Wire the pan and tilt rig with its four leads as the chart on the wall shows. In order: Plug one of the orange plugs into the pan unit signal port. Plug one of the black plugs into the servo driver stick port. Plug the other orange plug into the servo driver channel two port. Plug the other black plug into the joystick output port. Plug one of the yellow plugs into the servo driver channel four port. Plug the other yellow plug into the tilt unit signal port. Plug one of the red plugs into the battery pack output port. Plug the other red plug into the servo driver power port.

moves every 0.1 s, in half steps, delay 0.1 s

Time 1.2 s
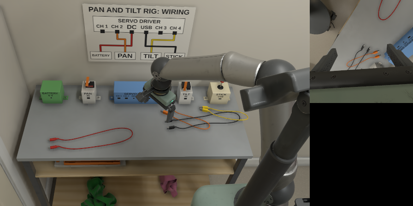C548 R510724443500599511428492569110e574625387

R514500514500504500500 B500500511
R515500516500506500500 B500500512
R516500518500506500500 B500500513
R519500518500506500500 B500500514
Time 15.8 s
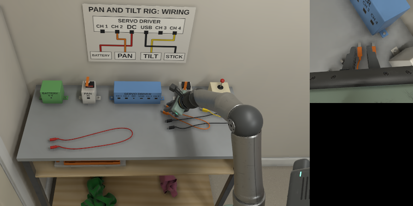C548 R525773492452579538542482589022e572676396

R504494499474500505500
R502498499485500504500
hold
hold
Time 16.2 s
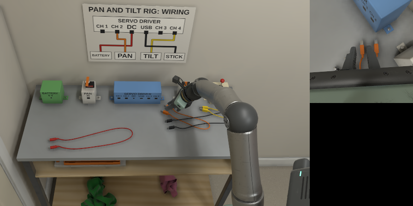C548 R526772492449583523543501590022e570679401

R495508497514500502495
R489516493527500505500
R491516492529498505500
R493514495531498504500
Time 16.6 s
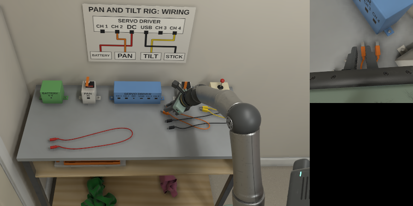C548 R525775491447578534542490590017e572678399

R495514497532496505500
R496516498532496505500
R497518500531496504500
R497520500527496502500
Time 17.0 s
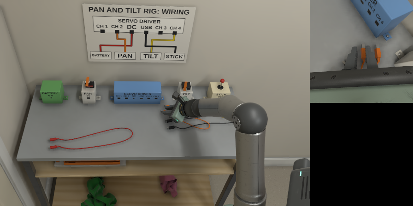C548 R524778490444566550541470586017e576677399

R500520503518498501500
R502516503
R504508505
R503508508
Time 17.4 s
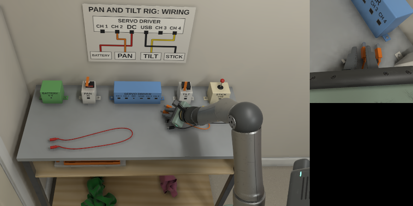C548 R524781491443560556540461583017e573678401

R505508509499500498500
R505510509
R505510509494500499500
R505510509490500503500
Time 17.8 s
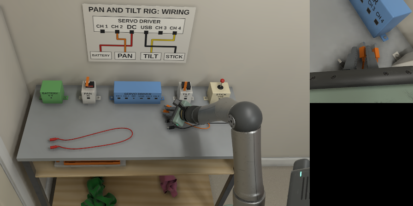C548 R524781492443560556540460583018e573678402

R502510506481500508500
R501506504471500512495
R502506506473500511500
R502504503479500509500
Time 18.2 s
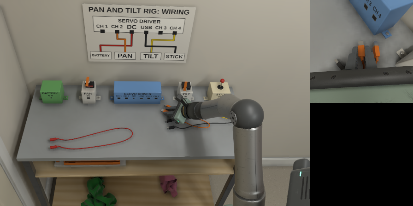C548 R525783494438564546542477588014e576680405

R500502500482500509500
R501504502482500509500
R501506502481500508500
R501508502481500508500
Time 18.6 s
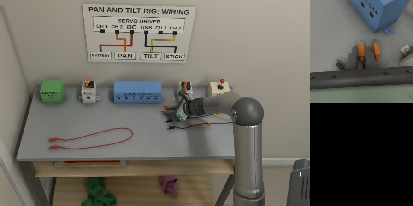C548 R525783494434565537543493590014e577681409

hold
hold
R500506500500500500493
R500506500499500498493
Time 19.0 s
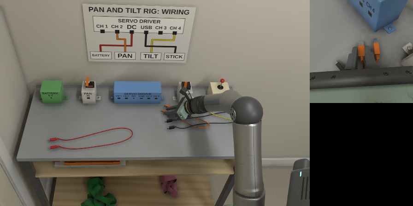C548 R525784494431565532543500590014e577683411

R500506500499500498493
hold
hold
hold
R501478502
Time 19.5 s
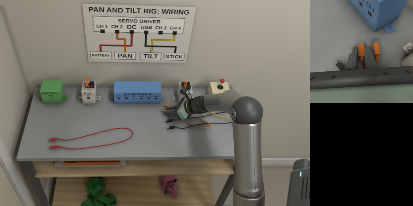C548 R525784494431565532543501590013e577683411

R494448499502504499500
R469430489502512499500
R441438477500520500500
R417462469500524500500
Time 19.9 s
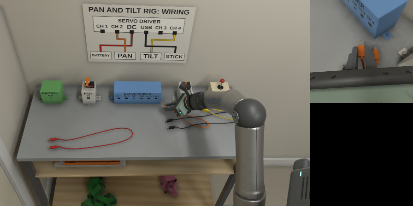C548 R523774493433566535547500588013e577679404

R405488463500528500500
R405504463500528500500
R416508467502528499500
R425508473502526499500
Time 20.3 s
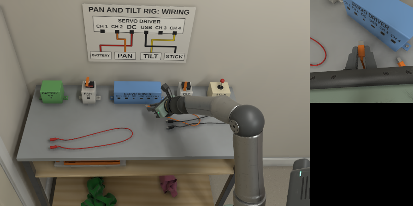C548 R503770486442566548564501577013e572676396

R436506477500522500500
R442504482500520500500
R444502483500520500500
R429496485500526500500
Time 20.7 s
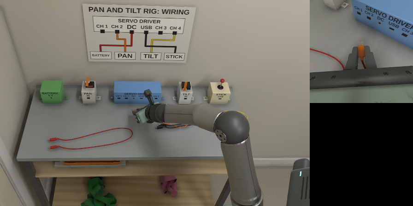C548 R488772481451566557576500564013e559678389

R414492484500532500500
R400486487502534499500
R395480493503536500500
R395476499501536502500
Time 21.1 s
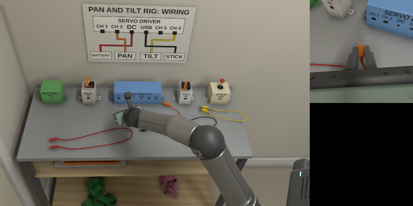C548 R470770477466566566589500546013e541684380

R393472503501534502500e433562525
R399480511500528500500e435572541
R408494519500524500500e436586551
R421508526501522502500e442598559
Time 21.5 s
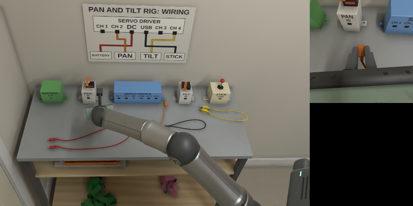C548 R446765478484566573598500521013e526699385

R451532541503518500500e452596556
R477550549503512500500e466584544
R491546537501506502500e481556528
R499530524
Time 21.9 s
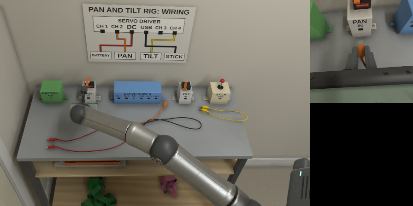C548 R435772486495566575600500507013e515719397

R500510513
hold
R499500498
hold
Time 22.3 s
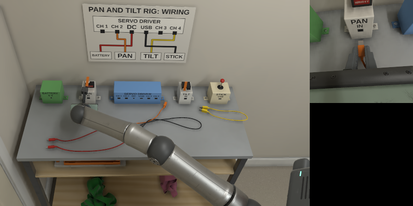C548 R434776489495566575600500507013e514724399

R500500503
R501496514
R499494524503500500500
R498496527
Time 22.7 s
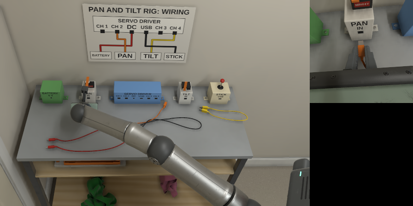C548 R434775491495566575600500506013e514724400

R499498524
R499500518
R497500512
R500500513
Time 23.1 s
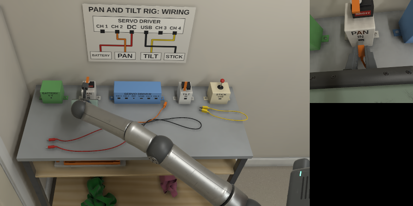C548 R434775496495565576600500507013e513729403

R501500517
R502502522
R502502522
R502502522
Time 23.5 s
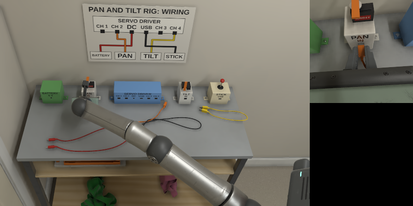C548 R434774498495566575600500507013e513732405

R503502523
R504502518
hold
hold
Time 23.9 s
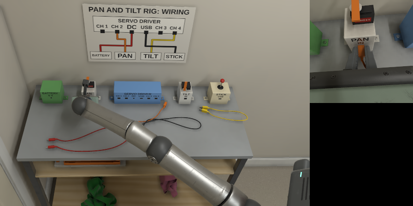C548 R434774499495566575600500507013e513735407

hold
R501502507
R499502498
R499502496
R500502497500500500500
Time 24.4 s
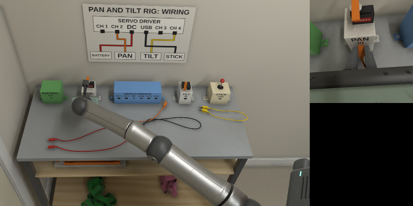C548 R434774499495565576600500506013e513734406

hold
hold
R499502498499500498510
R499502498499500498508
hold
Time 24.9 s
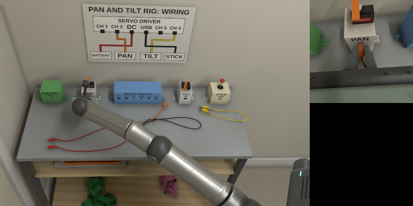C548 R434775499495565576600500507022e513734406

R502498499
R501492494
R501480482
R503474475503494498494
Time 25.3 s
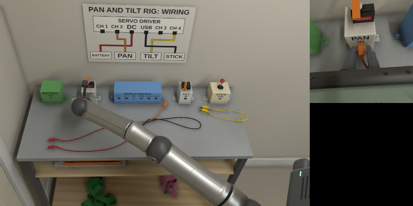C548 R434774498495565576600500507021e513733406

R507476477510482490500
R513480477515470483500
R523478471518460481500
R532476467518452481500
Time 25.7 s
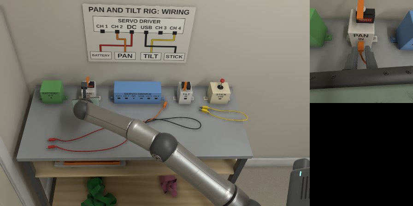C548 R435769493489560579598492519015e517718399

R542480467514448482500
R551488468509446483500
R557490465508442484500
R565494466503442485500
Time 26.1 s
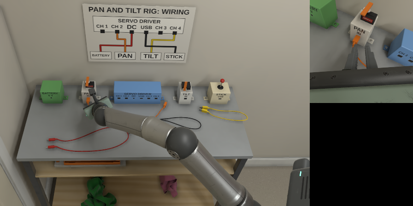C548 R444764486466554577581475553015e529697389

R575498466498442484500
R575502469496444485500
R566504474493452488500
R557510475490458487500
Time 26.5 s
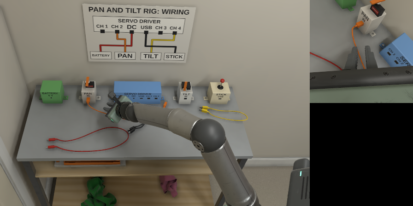C548 R458763479444558560551467579015e547683388

R559512479489458486500
R565514479488454481500
R569518481486450476500
R566520484485448474500
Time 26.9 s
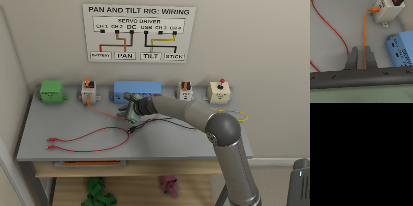C548 R473765473435569530512470595015e556679390

R560522486484450470500
R553524489486454466500
R542524492487456464500
R532524495488460466500
